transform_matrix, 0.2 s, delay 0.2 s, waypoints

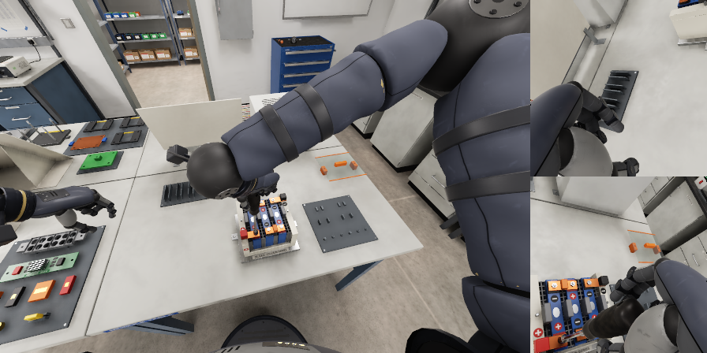R 399 10 304, 0 0 -100, 87 -50 0, 43, tips 15 18 124, 24 76 125, 6 76 125, -10 40 62, -21 39 56. L 390 400 243, 0 0 -100, -82 57 0, 19, tips 15 -23 125, 16 -70 125, 6 -43 74, -10 -40 66, -21 -39 59. Base. Camera 130 -4 675, 67 -4 -74, -5 -100 0
right matrix: 0.501 0.866 -0.005 0.399 0.866 -0.501 0.000 0.010 -0.003 -0.004 -1.000 0.304; gripper: 0.043; thumb: 0.015 0.018 0.124; index: 0.024 0.076 0.125; middle: 0.006 0.076 0.125; ring: -0.010 0.040 0.062; little: -0.021 0.039 0.056
left matrix: -0.575 -0.818 0.002 0.390 -0.818 0.575 -0.001 0.400 0.000 -0.002 -1.000 0.243; gripper: 0.019; thumb: 0.015 -0.023 0.125; index: 0.016 -0.070 0.125; middle: 0.006 -0.043 0.074; ring: -0.010 -0.040 0.066; little: -0.021 -0.039 0.059
base: 0.000 0.000 0.000

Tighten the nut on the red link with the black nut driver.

right matrix: -0.378 0.926 -0.003 0.399 0.926 0.378 -0.003 0.010 -0.001 -0.004 -1.000 0.304; gripper: 0.044; thumb: 0.016 0.018 0.124; index: 0.024 0.077 0.125; middle: 0.006 0.077 0.125; ring: -0.010 0.040 0.064; little: -0.021 0.039 0.059
left matrix: -0.575 -0.818 0.002 0.390 -0.818 0.575 0.000 0.400 -0.001 -0.002 -1.000 0.243; thumb: 0.016 -0.023 0.125; index: 0.015 -0.070 0.125; middle: 0.006 -0.044 0.074
